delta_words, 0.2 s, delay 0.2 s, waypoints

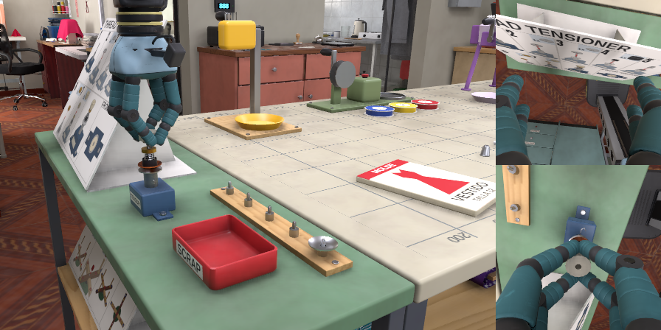R -140 158 618, 1 100 0, -74 0 -67, 0, tips 19 -5 131, 19 7 132, -19 6 130, -19 -6 130. L -281 -58 893, 0 100 0, 63 0 -77, 112, tips 19 66 131, 19 -66 131, -19 -66 131, -19 66 131. Camera 272, 0 32 95, 100 0 0

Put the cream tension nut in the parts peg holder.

R left 1 up 7t499505498i500491496m500494497r500505498 L right 1 tipaway 0
